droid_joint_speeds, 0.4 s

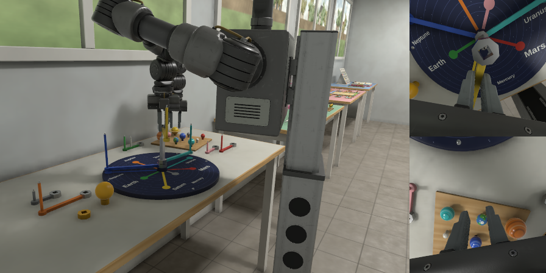R joints 107 49 -126 109 -65 4 -143, 479 -371 122, 0 0 -100, 93 36 0, 26. L joints 110 -5 -105 113 -67 12 -32, 381 -24 195, 0 0 -100, -87 -50 0, 11. Torso joints 716. Base. Camera -93 995 469, 29 -92 -26, -95 -30 3

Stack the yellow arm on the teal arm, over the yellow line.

[0.00, 0.00, 0.00, 0.00, 0.00, 0.00, 0.00, 0.76, -0.26, -0.06, -0.19, -0.08, 0.06, -0.27, -0.06, 1.00, 0.000, 0.000, 0.000, 0.000]
